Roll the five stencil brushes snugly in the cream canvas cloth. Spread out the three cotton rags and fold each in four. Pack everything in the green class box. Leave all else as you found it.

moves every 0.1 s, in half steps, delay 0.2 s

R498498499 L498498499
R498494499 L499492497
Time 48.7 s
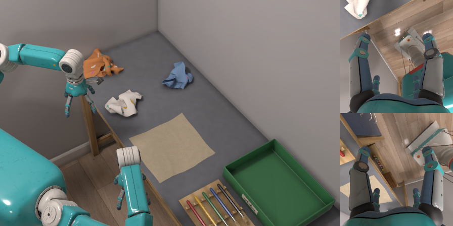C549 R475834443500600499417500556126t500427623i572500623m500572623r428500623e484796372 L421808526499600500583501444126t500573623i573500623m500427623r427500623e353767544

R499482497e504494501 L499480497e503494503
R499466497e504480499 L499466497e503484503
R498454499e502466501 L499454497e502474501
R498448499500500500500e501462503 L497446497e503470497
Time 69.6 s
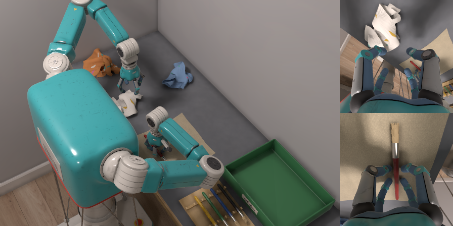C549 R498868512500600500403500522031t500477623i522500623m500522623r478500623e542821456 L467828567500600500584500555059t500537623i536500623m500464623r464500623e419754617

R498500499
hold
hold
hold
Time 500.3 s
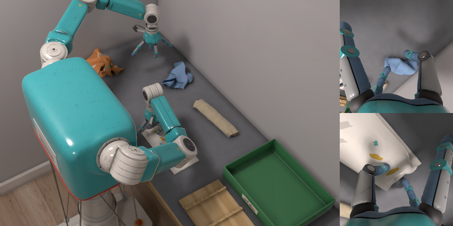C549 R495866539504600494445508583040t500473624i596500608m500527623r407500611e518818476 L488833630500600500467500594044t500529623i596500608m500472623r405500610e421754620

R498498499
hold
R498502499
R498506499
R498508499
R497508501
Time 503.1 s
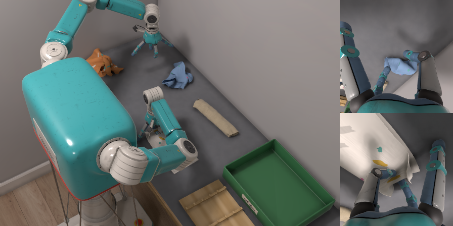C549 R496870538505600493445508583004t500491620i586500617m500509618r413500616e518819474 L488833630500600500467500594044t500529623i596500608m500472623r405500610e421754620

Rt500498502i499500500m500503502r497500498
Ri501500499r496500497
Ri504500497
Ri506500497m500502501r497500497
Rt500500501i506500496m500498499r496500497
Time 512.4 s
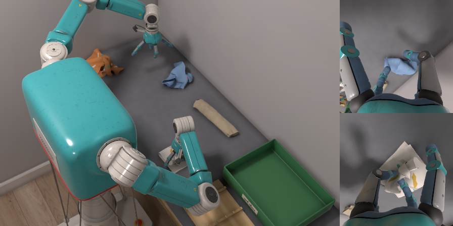C549 R522864499500600500445500583004t500490620i580500619m500508618r420500620e535822430 L488833630500600500467500594044t500529623i596500608m500472623r405500610e421754620

R496496505r492500493
R496496505t500499500
R494498504i503500497r494500495
R495498502r497500497
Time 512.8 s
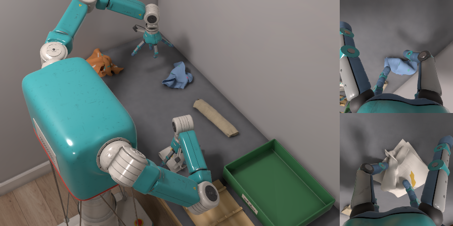C549 R521864500500600500445500583049t500468623i594500610m500531623r408500612e535822431 L488833630500600500467500594044t500529623i596500608m500472623r405500610e421754620

R497498503
R496498505
R496498505
R495496502
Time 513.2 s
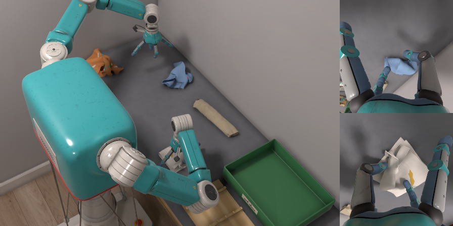C549 R520864501500600500445500583050t500468623i594500611m500532623r404500609e535823432 L488833630500600500467500594044t500529623i596500608m500472623r405500610e421754620

R497496501
hold
hold
R498498499
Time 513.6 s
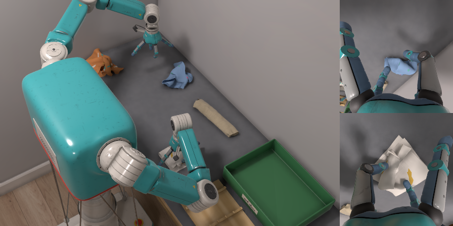C549 R520864502500600500445500583050t500468623i594500611m500532623r404500608e535823433 L488833630500600500467500594044t500529623i596500608m500472623r405500610e421754620

R497498501t500496500m500504500
R498494506493500495500t500495500m500505500
R500492513486500491500
R502490518485500488500
R503492516485502488500
R506494515485500488500
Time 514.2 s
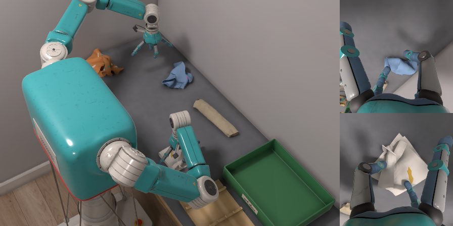C549 R520864504503600495445506583058t500464623i594500611m500536623r404500608e535822437 L488833630500600500467500594044t500529623i596500608m500472623r405500610e421754620

R508494513484500490500
R509496511486500491500
R511500510490500492500
R513500506491500495500
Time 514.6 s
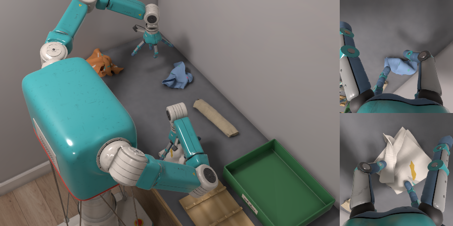C549 R522863507511598484446520582059t500464623i594500611m500537623r404500608e535819447 L488833630500600500467500594044t500529623i596500608m500472623r405500610e421754620

R515500501493500495500
R514500496495500496500
R513500492e512484496
R512500489e518480491
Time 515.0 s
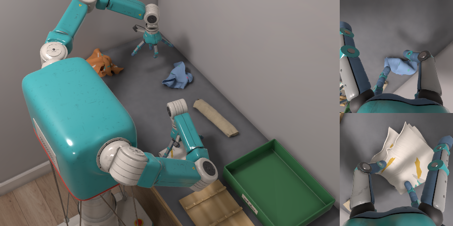C549 R525863508515596477448528580059t500464623i594500611m500537623r404500608e535818451 L488833630500600500467500594044t500529623i596500608m500472623r405500610e421754620

R511498487e517484489
R512498485
R512496485
R510498484
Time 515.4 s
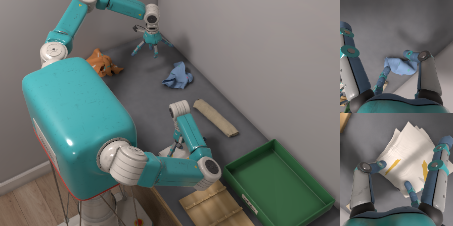C549 R528863506516596476448529580059t500464623i594500611m500537623r404500608e538814450 L488833630500600500467500594044t500529623i596500608m500472623r405500610e421754620

R510498484
R512496485
R509496486
R509496486
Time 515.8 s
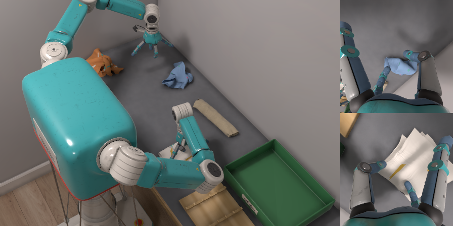C549 R531863503516596476448529580059t500464623i594500611m500537623r404500608e539814446 L488833630500600500467500594044t500529623i596500608m500472623r405500610e421754620

R509496486
R510496484
R510496484
R510496484
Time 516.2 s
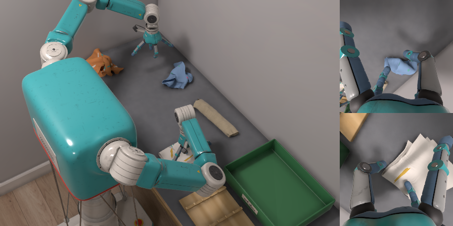C549 R533863500516596476448529580059t500464623i594500611m500537623r404500608e540813443 L488833630500600500467500594044t500529623i596500608m500472623r405500610e421754620

R510496484
R510496484
R509496486
R510496484
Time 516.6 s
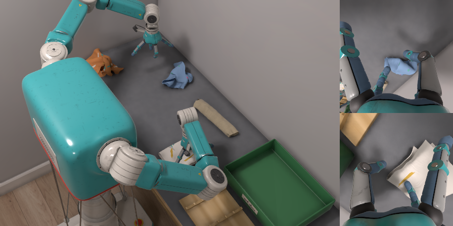C549 R535863497516596476448529580059t500464623i594500611m500537623r404500608e542813439 L488833630500600500467500594044t500529623i596500608m500472623r405500610e421754620

R510496484
R508496484
R508496484
R509496486
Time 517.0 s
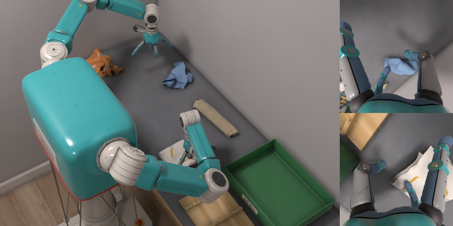C549 R537862494516596476448529580059t500464623i594500611m500537623r404500608e542812436 L488833630500600500467500594044t500529623i596500608m500472623r405500610e421754620

R508496488
R503496491
hold
R498498499
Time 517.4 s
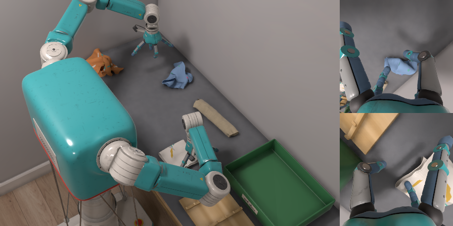C549 R539862491516596476448529580059t500464623i594500611m500537623r404500608e543811433 L488833630500600500467500594044t500529623i596500608m500472623r405500610e421754620

hold
R498496499t500504500i502500498m500495500
R498486499502496501500t500505500
R501472498505492504500t500505500m500495500
R501460498508486507500
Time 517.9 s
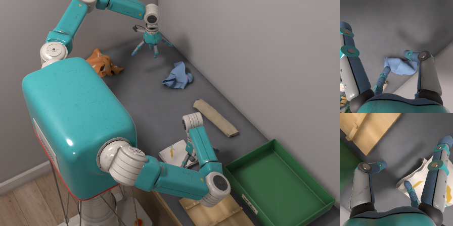C549 R539862490516596476448529580056t500465623i594500611m500535623r404500608e543811432 L488833630500600500467500594044t500529623i596500608m500472623r405500610e421754620

R500454500509480510500t500505499m500492498r501500501e520464486
R499456504509474511500t500502500m500497500r500500501e524452487
R498460506507470511500t500506499i502500498m500492498r501500501e518458489
R497466508507466509500t500500501m500501501r501500500
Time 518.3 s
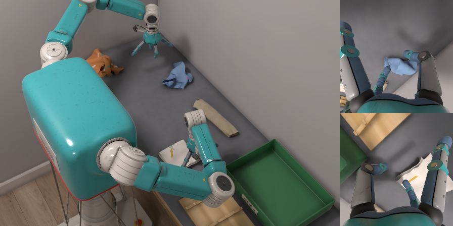C549 R540853491511598484435519573043t500471623i593500611m500528622r404500608e547804429 L488833630500600500467500594044t500529623i596500608m500472623r405500610e421754620

R499470508507466509500r500500499
R499474508506466508500t500498500i502500498r497500497
R499474508506464506500t500499500r497500497
R501474509506464506500i502500498m500501500
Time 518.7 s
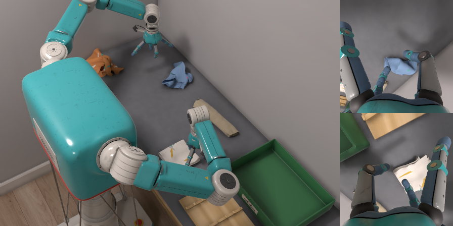C549 R540847493508599491419512558042t500472623i592500612m500528623r407500611e549800427 L488833630500600500467500594044t500529623i596500608m500472623r405500610e421754620

R501476509506466508500i502500498r497500497
R499478508506466508500i502500498
R499480508504466506500
R501484509503464503500
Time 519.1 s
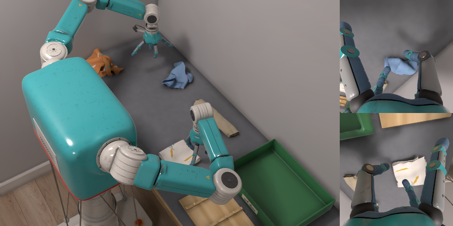C549 R540843495503600497406504535044t500471623i591500613m500529623r407500611e550796426 L488833630500600500467500594044t500529623i596500608m500472623r405500610e421754620

R502486507503464503500i504500497
R502490507502464501500
R502490507502464501500
R502492507500464500500i503500497
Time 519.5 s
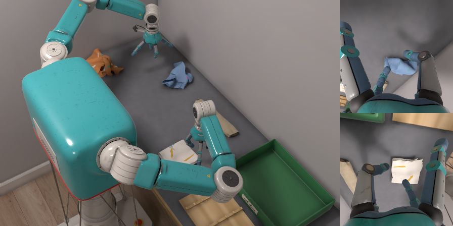C549 R540840497500600500400500509044t500471623i591500613m500529623r407500611e551794427 L488833630500600500467500594044t500529623i596500608m500472623r405500610e421754620

R504492508500464500500i503500497
R502494507500464500500i503500497
R502494507500464500500
R504492508501466498500
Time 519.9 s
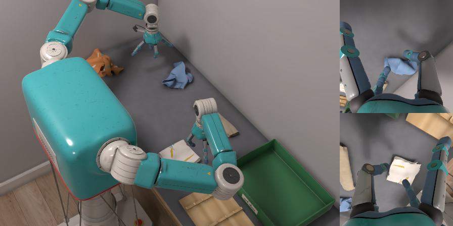C549 R541838499500600500402500482044t500471623i593500612m500529623r407500611e552792428 L488833630500600500467500594044t500529623i596500608m500472623r405500610e421754620

R504492506501466498500
R502494505500468500500
R501496504500474500500
R501496504501482498500
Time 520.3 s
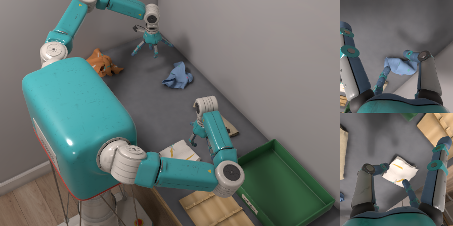C549 R542838500500600500410500457044t500471623i593500611m500529623r407500611e552790430 L488833630500600500467500594044t500529623i596500608m500472623r405500610e421754620

R499496502501488498500
R500496500500494500500
hold
hold
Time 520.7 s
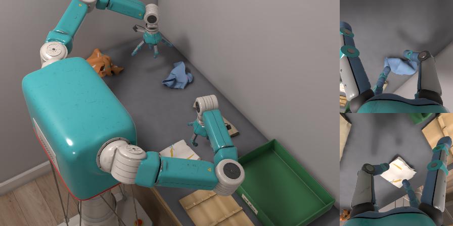C549 R542837501500600500416500446044t500471623i593500611m500529623r407500611e552789430 L488833630500600500467500594044t500529623i596500608m500472623r405500610e421754620

hold
L508498496500498500500t500495500m500505500r499500499
L518502491500496500500
L529506485501494498500t500495500m500505500
L536508481501492496500t500498499m500503499
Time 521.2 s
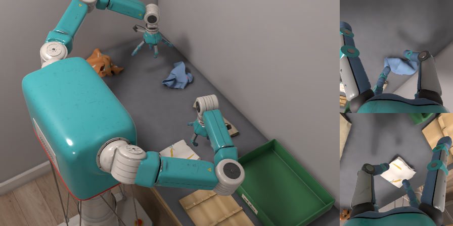C549 R542837501500600500416500446044t500471623i593500611m500529623r407500611e552789431 L489833630500600500466500594042t500528623i596500608m500472623r405500610e422754620

L546510478503490497500t500492497i498500502m500510496r500500499
L553510474503490497500t500497499i500500501m500503499r498500499
L556512473501488496500t500494498i498500502m500508497r500500499
L556514473501488496500t500503502i501500500m500496502r497500497
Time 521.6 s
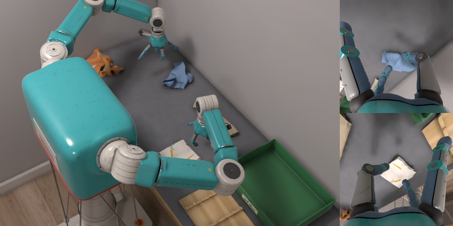C549 R542837501500600500416500446044t500471623i593500611m500529623r407500611e552789431 L498836625502600501460499592026t500520622i596500609m500481621r406500611e432757617

L556518473501490496500t500499500i499500500m500502500r499500499
L555522475501490496500t500504502i502500498m500496503r498500498
L551526475502490494500t500502501
L546528478502490494500m500497501
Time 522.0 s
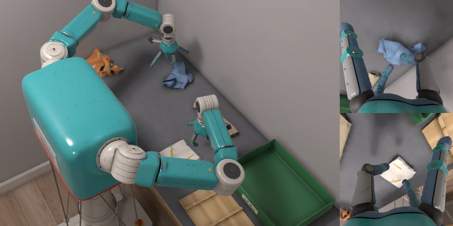C549 R543837501500600500416500446044t500471623i593500611m500529623r407500611e552789430 L509839621504600503453500589025t500519622i594500610m500481622r405500609e440760613

L538526481504492495500r499500500
L531522483503494497500
L523516489501496496500
L515510493
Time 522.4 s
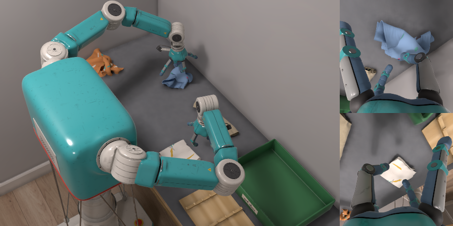C549 R543837501500600500416500446044t500471623i593500611m500529623r407500611e552789430 L520846616507600505447500585029t500521623i597500608m500479623r404500608e449766607

L508502496501498498500
hold
hold
hold
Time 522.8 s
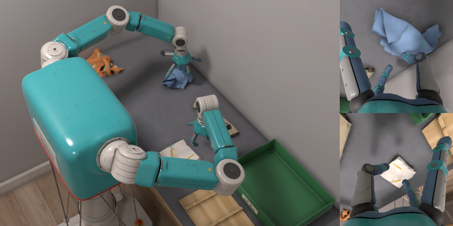C549 R543837501500600500416500446044t500471623i593500611m500529623r407500611e552789430 L524849614509599505445500584029t500521623i597500608m500478623r403500608e452769604

hold
L499502496510500508500
L500508494519500513500
L503510492526498515500
L500510494528498518500
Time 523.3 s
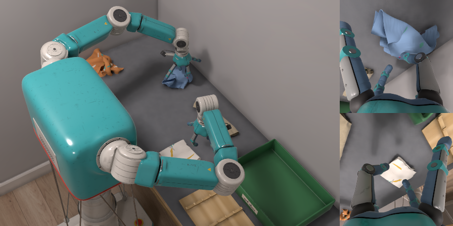C549 R542837501500600500416500446044t500471623i593500611m500529623r407500611e552789430 L524850614505599510445494583029t500521623i597500608m500478623r403500608e453769603

L500512494530498519500
L500516494528498518500
L499520497523498514500
L495524502516500510500
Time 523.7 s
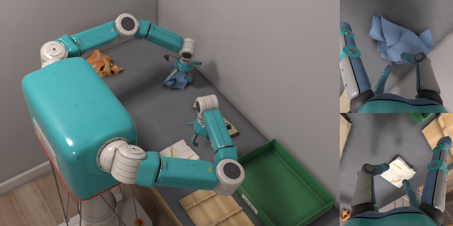C549 R543837501500600500416500446044t500471623i593500611m500529623r407500611e552789430 L524853614492595530447470579029t500521623i597500608m500478623r403500608e462771594

L495526509509500505500
L494526511
L495522509
L495516509
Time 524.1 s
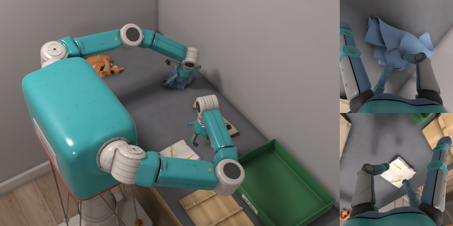C549 R543837501500600500416500446044t500471623i593500611m500529623r407500611e552789430 L523858615486591540448459575029t500521623i597500608m500478623r403500608e466777587

hold
hold
hold
hold
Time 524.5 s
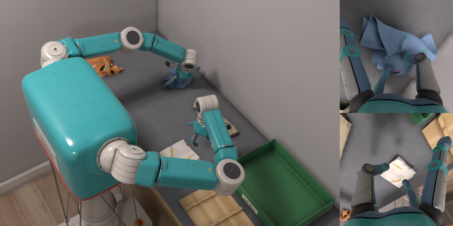C549 R543837501500600500416500446044t500471623i593500611m500529623r407500611e552789430 L523861617486591539448459575029t500521623i597500608m500478623r403500608e466780586

L498498499t500499500
Lt500495500m500505500
hold
L498498499t500495500
Lt500495500m500505500
Lt500495500m500505500
Lt500495500m500505500
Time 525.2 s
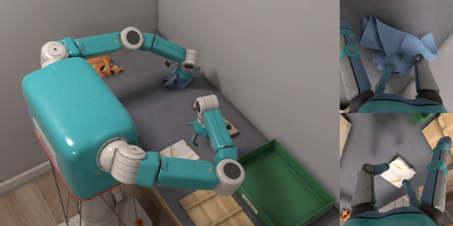C549 R543837501500600500416500446044t500471623i593500611m500529623r407500611e552789430 L523862617486591539448459575021t500516623i597500608m500482623r403500608e466780586

Lt500495500m500505500
Lt500495500m500505500
Lt500494500m500506500
Lt500494500m500506500
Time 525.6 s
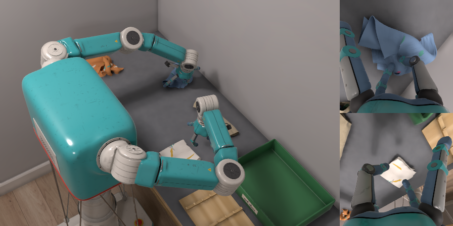C549 R543837501500600500416500446044t500471623i593500611m500529623r407500611e552789430 L523862617486591539448459575010t500511623i597500608m500487623r403500608e466781586

Lt500494499m500506499
Lt500494499m500507501
Lt500495499m500507501
Lm500509499
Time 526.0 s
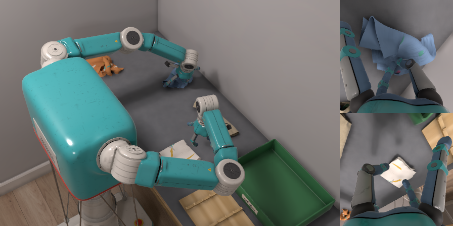C549 R543837501500600500416500446044t500471623i593500611m500529623r407500611e552789430 L523862617486591539448459575000t500504624i597500608m500493624r403500608e466781586

Lt500491495i498500502m500516492r501500501
Lt500484490i495500504m500526485r504500503
Lt500479485i495500504m500532478r505500505
Lt500480486i495500504r505500504
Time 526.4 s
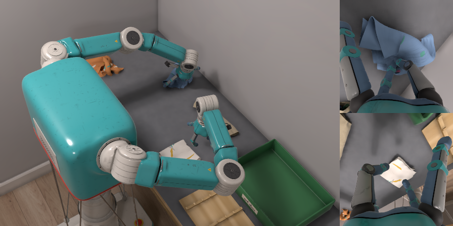C549 R543837501500600500416500446044t500471623i593500611m500529623r407500611e552789430 L523862617486591539448459575000t500504625i596500608m500495627r404500608e466781586

Li495500504r505500504
L498498499i495500504r505500504
L498500499i494500504r506500504
Li494500504r506500504
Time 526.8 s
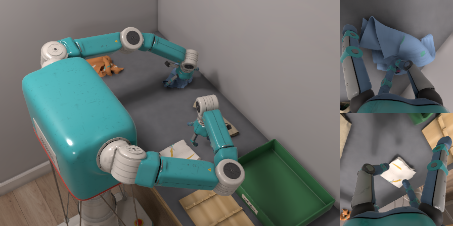C549 R543837501500600500416500446044t500471623i593500611m500529623r407500611e552789430 L523862617486591539448459575000t500501623i590500613m500495627r409500613e466781586

L500500500i494500504r505500503
Li494500503r506500503
L499500497
Li497500502r505500502
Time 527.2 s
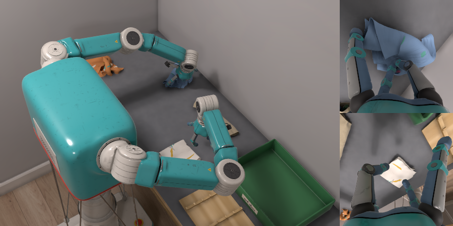C549 R543837501500600500416500446044t500471623i593500611m500529623r407500611e552789430 L523862617486591540448459575000t500501623i584500618m500495627r416500618e466781586

L498500499i496500502r505500502
Lr504500502
Li499500500
L498498499i499500500
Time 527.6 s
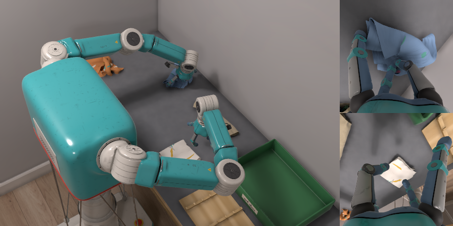C549 R543837501500600500416500446044t500471623i593500611m500529623r407500611e552789430 L523863617486591539448459575000t500501623i579500621m500495627r422500621e466782586

Li499500500
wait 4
L498488499496500499500
L496478499494500498500
L497468497491500495500
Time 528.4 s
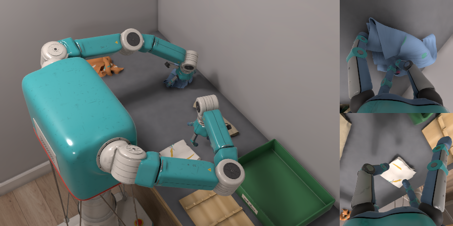C549 R543837501500600500416500446044t500471623i593500611m500529623r407500611e552789430 L523863617486591539448459575000t500501623i576500622m500495627r425500622e466782586

L496464494489500496500
L495462496489500496500
L495466496491500497500
L495464496491500497500
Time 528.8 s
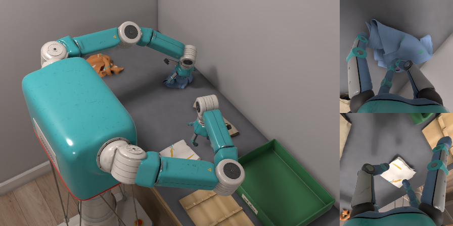C549 R543837501500600500416500446044t500471623i593500611m500529623r407500611e552789430 L522858616488593534447465578000t500501623i576500622m500495627r425500622e464776591

L495464496489500496500
L494464498489500494500
L495464496489500496500t500502499i506500497m500502496r493500497
L495470496491500497500i512500493m500501496r487500493
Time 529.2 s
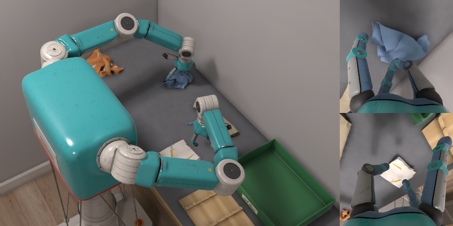C549 R543837501500600500416500446044t500471623i593500611m500529623r407500611e552789430 L522851615491596526447473580000t500501623i576500622m500495627r425500622e461770596

L497476497494500498500t500502499i515500491r485500491
L496486499496500499500t500498498i512500493m500506496
Lt500496498i505500497m500508496r496500497
Li499500501
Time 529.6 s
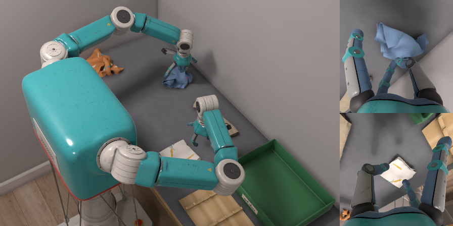C549 R543837501500600500416500446044t500471623i593500611m500529623r407500611e552789430 L521845615493598520446479582000t500504623i585500616m500493625r414500616e457766599

Lm500507496r501500501
L500498500502500501500t500498498r501500501
L500506500508500503500t500503500i501500499m500501498r500500499
L502516501513500506500t500513500i505500496m500489499r496500497
L501522503514500507500t500519500i507500494m500482499r494500495
